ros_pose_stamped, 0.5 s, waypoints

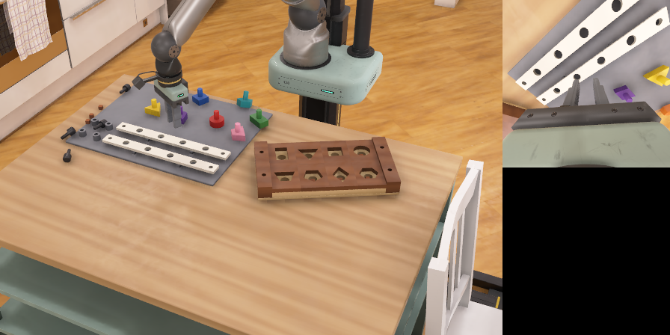R 559 -182 88, 0 1 -100, -51 -86 0, 25. Camera 1871 694 1098, -72 -35 -60, -43 90 -1
pose: {position: {x: 0.5585, y: -0.1818, z: 0.0876}, orientation: {x: -0.964, y: 0.266, z: 0.002, w: 0.003}}
gripper: {position: 0.0252}

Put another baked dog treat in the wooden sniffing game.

pose: {position: {x: 0.5677, y: -0.3782, z: 0.0851}, orientation: {x: -0.887, y: 0.462, z: 0.002, w: 0.002}}
